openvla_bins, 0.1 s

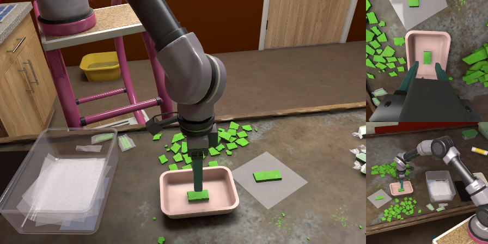R 31 119 684, 4 79 61, 3 61 -79, 44. Camera 584, -4 -79 -61

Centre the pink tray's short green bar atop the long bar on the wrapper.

128 128 128 128 128 128 140
